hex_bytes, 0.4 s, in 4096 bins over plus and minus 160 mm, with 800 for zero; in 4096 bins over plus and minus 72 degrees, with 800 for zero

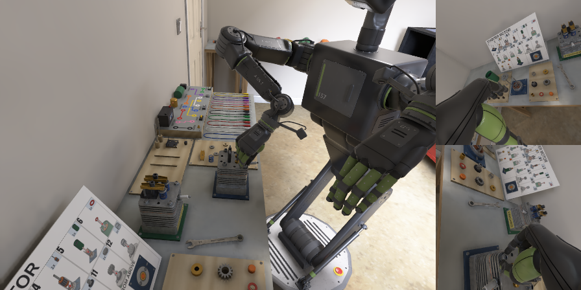R 104 520 657, -19 97 18, -73 -1 -69, 5, tips 15 33 123, 15 63 125, 6 45 62, -10 42 56, -22 42 51. L 260 313 328, 0 100 0, 90 0 43, 96, tips 15 12 123, 21 -106 124, 4 -106 125, -13 -107 122, -28 -104 102. Base. Camera 652, 1 56 83, 100 -2 0

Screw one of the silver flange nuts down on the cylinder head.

7F27F180C6BB80B338EEE8037ED8078008008008027EF8338027FB84B8057D88438057FD800800800800000800800800800800800800800800800800800800800800800800800
